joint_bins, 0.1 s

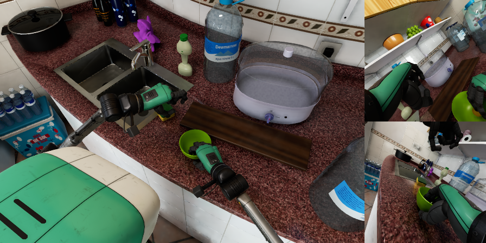R joints 32 60 -41 130 -127 29 -160, 455 -52 37, 23 49 -84, 67 55 50, 21, tips 15 29 124, 21 65 125, 4 65 125, -12 66 122, -27 69 109. L joints 52 37 -30 126 48 -59 18, 520 22 218, 46 -41 -79, -58 54 -62, 16, tips 17 -25 106, 17 -69 108, 6 -43 74, -10 -40 66, -22 -39 60. Torso joints 219. Camera 56 -203 799, 56 26 -79, 38 -93 -4

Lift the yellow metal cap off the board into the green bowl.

130 133 131 132 133 130 130 100 128 128 128 128 128 128 128 128 128 128 128 128 128 128 128 128 128 128 128 128 128 128 44 128 128 128 128 128 128 128 128 128 128 128 128 128 128 128 128
